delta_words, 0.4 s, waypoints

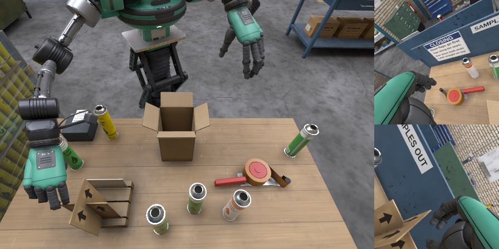R -305 495 154, -19 94 -28, 45 -17 -88, 22, tips 15 28 124, 24 65 126, 6 65 125, -10 40 66, -22 39 59. L 148 313 476, 0 100 0, -54 0 84, 96, tips 15 12 123, 21 -106 124, 4 -106 125, -13 -107 122, -28 -104 102. Base. Camera 784, 2 78 62, 100 -3 0

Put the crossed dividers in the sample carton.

R left 8 near 1 tipaway 3 cw 17 tipright 3 close 1t500500500i500500500m500500500r500500499l500500500 L right 0 B500500500
